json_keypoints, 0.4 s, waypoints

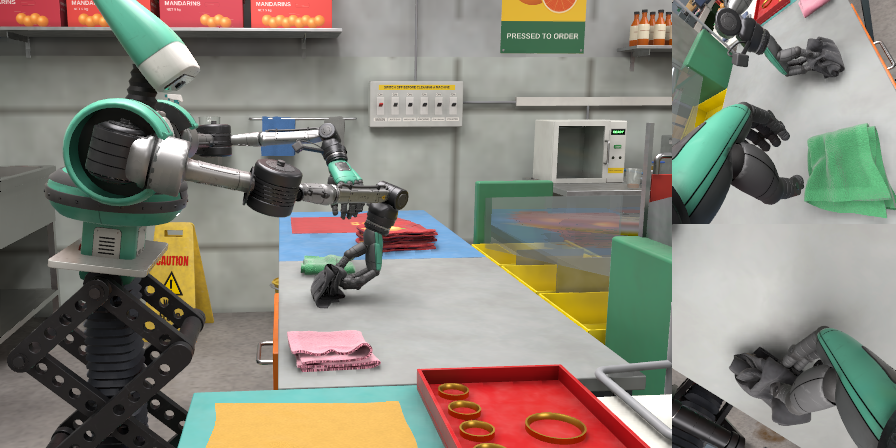R 465 40 848, -86 -11 -49, 49 5 -87, 4, tips 17 37 124, 22 56 126, 5 55 124, -13 50 122, -27 51 109. L 493 315 955, -1 0 -100, -34 94 0, 47, tips 15 -16 124, 21 -78 125, 4 -78 126, -13 -78 122, -28 -80 109. Base. Camera 349 -1511 1240, 7 98 -17, 100 -7 0
{"right": {"points": [569.0, 53.1, 906.8, 459.6, 39.1, 858.2, 471.1, 40.4, 837.6], "thumb": [16.8, 36.7, 124.0], "index": [22.0, 55.7, 125.8], "middle": [4.8, 55.0, 124.5], "ring": [-12.8, 50.2, 122.3], "little": [-27.3, 50.7, 109.0]}, "left": {"points": [493.4, 315.4, 1075.1, 481.0, 346.4, 955.0, 504.0, 283.3, 955.1], "thumb": [15.2, -15.9, 124.5], "index": [20.9, -78.1, 125.3], "middle": [4.1, -78.0, 125.6], "ring": [-12.7, -78.5, 121.7], "little": [-27.7, -80.3, 109.2]}, "base": [0.0, 0.0, 0.000]}

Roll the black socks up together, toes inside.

{"right": {"points": [571.3, 50.9, 905.5, 462.7, 37.4, 855.3, 472.5, 38.4, 837.7], "thumb": [20.5, 74.5, 103.6], "index": [19.1, 33.0, 115.0], "middle": [4.3, 45.8, 119.9], "ring": [-12.6, 49.2, 121.9], "little": [-27.3, 50.6, 109.0]}, "left": {"points": [493.1, 315.2, 1075.2, 480.7, 346.3, 955.1, 503.8, 282.9, 955.2], "thumb": [15.1, -16.0, 124.5], "index": [20.9, -77.9, 125.2], "middle": [4.1, -78.2, 125.7], "ring": [-12.4, -78.8, 121.9], "little": [-27.6, -80.3, 109.1]}}
